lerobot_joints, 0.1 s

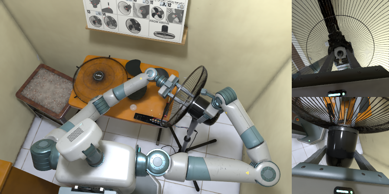R joints 98 95 -79 128 -76 94 -21, 382 -476 983, 12 15 -98, 83 -56 1, 108. L joints 54 -15 -56 67 -62 64 -78, 437 -394 989, -56 -83 -2, 81 -56 15, 49. Torso joints 626. Base. Camera -163 -246 2259, 43 6 -90, 8 -100 -3
{"right_j1.pos": 97.8, "right_j2.pos": 95.1, "right_j3.pos": -79.1, "right_j4.pos": 128.4, "right_j5.pos": -75.7, "right_j6.pos": 94.3, "right_j7.pos": -20.8, "right_grip.pos": 84, "left_j1.pos": 54.0, "left_j2.pos": -14.9, "left_j3.pos": -56.5, "left_j4.pos": 67.4, "left_j5.pos": -62.0, "left_j6.pos": 63.8, "left_j7.pos": -78.0, "left_grip.pos": 38, "t1.pos": 626.1, "forward.pos": 0.0, "left.pos": 0.0, "turn_left.pos": 0.0}

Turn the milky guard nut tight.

{"right_j1.pos": 97.8, "right_j2.pos": 95.2, "right_j3.pos": -79.1, "right_j4.pos": 128.4, "right_j5.pos": -75.5, "right_j6.pos": 94.1, "right_j7.pos": -20.5, "right_grip.pos": 76, "left_j1.pos": 53.6, "left_j2.pos": -15.1, "left_j3.pos": -55.8, "left_j4.pos": 67.6, "left_j5.pos": -63.1, "left_j6.pos": 64.2, "left_j7.pos": -84.0, "left_grip.pos": 36, "t1.pos": 626.1, "forward.pos": -0.1, "left.pos": -0.1, "turn_left.pos": 0.0}
